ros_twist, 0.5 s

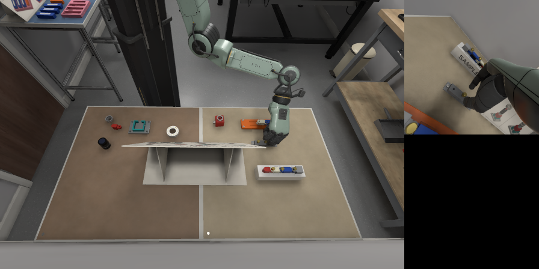R 596 6 56, -12 -18 -98, 66 -75 6, 13, tips 20 34 149, 20 79 150, 8 52 89, -14 49 80. Base. Camera 610 -483 741, -31 40 -86, 77 64 2

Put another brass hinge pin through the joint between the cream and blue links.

twist: {linear: {x: 0.001, y: -0.001, z: -0.022}, angular: {x: 0.00, y: 0.00, z: 0.00}}
gripper: {position: 0.005}
thumb: {thumb_x: 0.000, thumb_y: 0.010, thumb_z: 0.000}
index: {index_x: 0.003, index_y: -0.011, index_z: 0.000}
middle: {middle_x: 0.000, middle_y: 0.000, middle_z: 0.000}
ring: {ring_x: 0.000, ring_y: 0.000, ring_z: 0.000}
cmd_vel: {linear: {x: 0.000, y: 0.000}, angular: {z: 0.000}}
